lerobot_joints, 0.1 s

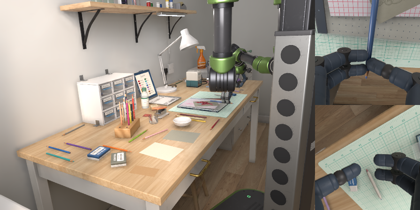R joints 13 -10 114 -40 -96 -105, 381 -360 820, 0 0 -100, 9 100 0, 17, tips 0 -18 129, 12 17 130, -12 17 130. L joints -55 -2 100 13 -60 160, 314 -146 778, 0 0 -100, 30 -95 0, 0, tips 0 8 128, 12 -8 131, -12 -8 130. Torso joints 630. Base. Camera -493 996 1188, 75 -60 -28, -63 -77 -6
{"right_j1.pos": 12.7, "right_j2.pos": -9.8, "right_j3.pos": 114.2, "right_j4.pos": -39.8, "right_j5.pos": -96.3, "right_j6.pos": -105.1, "right_grip.pos": 14, "right_thumb_x.pos": 0.0, "right_thumb_y.pos": -17.6, "right_thumb_z.pos": 128.9, "right_index_x.pos": 11.5, "right_index_y.pos": 16.6, "right_index_z.pos": 130.3, "right_middle_x.pos": -11.5, "right_middle_y.pos": 16.6, "right_middle_z.pos": 130.3, "left_j1.pos": -54.6, "left_j2.pos": -2.3, "left_j3.pos": 99.8, "left_j4.pos": 13.1, "left_j5.pos": -59.5, "left_j6.pos": 159.6, "left_grip.pos": 0, "left_thumb_x.pos": 0.0, "left_thumb_y.pos": 7.6, "left_thumb_z.pos": 128.5, "left_index_x.pos": 11.5, "left_index_y.pos": -7.8, "left_index_z.pos": 130.5, "left_middle_x.pos": -11.5, "left_middle_y.pos": -7.7, "left_middle_z.pos": 130.5, "t1.pos": 629.6, "forward.pos": 0.0, "left.pos": 0.0, "turn_left.pos": 0.0}

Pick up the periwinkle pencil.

{"right_j1.pos": 12.7, "right_j2.pos": -9.8, "right_j3.pos": 114.2, "right_j4.pos": -39.8, "right_j5.pos": -96.3, "right_j6.pos": -105.1, "right_grip.pos": 14, "right_thumb_x.pos": 0.0, "right_thumb_y.pos": -17.8, "right_thumb_z.pos": 129.0, "right_index_x.pos": 11.5, "right_index_y.pos": 16.8, "right_index_z.pos": 130.5, "right_middle_x.pos": -11.5, "right_middle_y.pos": 16.9, "right_middle_z.pos": 130.5, "left_j1.pos": -54.7, "left_j2.pos": -2.4, "left_j3.pos": 99.7, "left_j4.pos": 13.2, "left_j5.pos": -59.4, "left_j6.pos": 159.6, "left_grip.pos": 0, "left_thumb_x.pos": 0.0, "left_thumb_y.pos": -5.4, "left_thumb_z.pos": 119.4, "left_index_x.pos": 11.5, "left_index_y.pos": 3.2, "left_index_z.pos": 123.5, "left_middle_x.pos": -11.5, "left_middle_y.pos": 3.2, "left_middle_z.pos": 124.3, "t1.pos": 629.6, "forward.pos": -0.1, "left.pos": -0.1, "turn_left.pos": 0.0}
